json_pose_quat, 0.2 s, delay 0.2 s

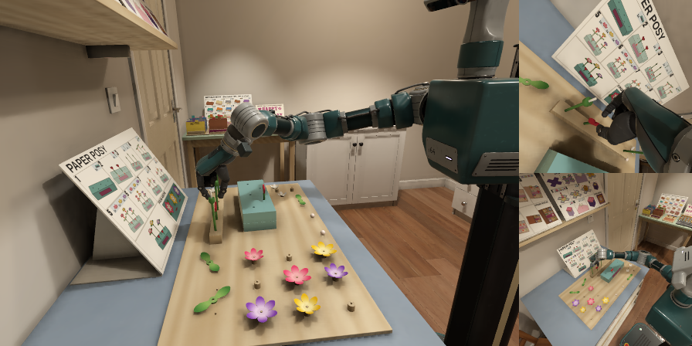R 668 4 110, 2 -20 -98, 99 16 -1, 8, tips 15 31 124, 15 63 126, 7 43 74, -10 41 66, -21 39 60. Base. Camera 490 691 404, 7 -94 -32, -100 -7 -3
{"arm": {"position": [0.668, 0.004, 0.110], "rotation": [0.075, 0.644, 0.758, -0.071], "gripper": 0.008, "thumb": [0.015, 0.031, 0.124], "index": [0.015, 0.063, 0.126], "middle": [0.007, 0.043, 0.074], "ring": [-0.010, 0.041, 0.066], "little": [-0.021, 0.039, 0.060]}, "base": [0.000, 0.000, 0.000]}

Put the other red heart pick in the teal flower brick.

{"arm": {"position": [0.667, 0.004, 0.094], "rotation": [0.079, 0.641, 0.760, -0.070], "gripper": 0.007, "index": [0.015, 0.062, 0.126], "middle": [0.006, 0.043, 0.074], "little": [-0.022, 0.039, 0.059]}}
